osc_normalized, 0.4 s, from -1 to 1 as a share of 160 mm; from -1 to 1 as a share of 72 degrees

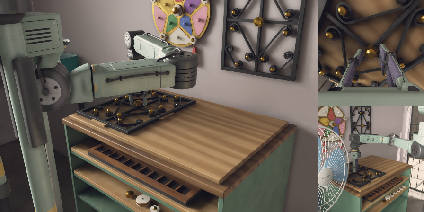R 686 155 53, 0 0 -100, 66 -75 0, 43. Base. Camera -136 -697 477, 70 62 -36, 66 -75 -2

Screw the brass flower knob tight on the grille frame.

[0.000, 0.000, 0.000, 0.000, 0.000, 0.004, 0.55, 0.000, 0.000, 0.000]
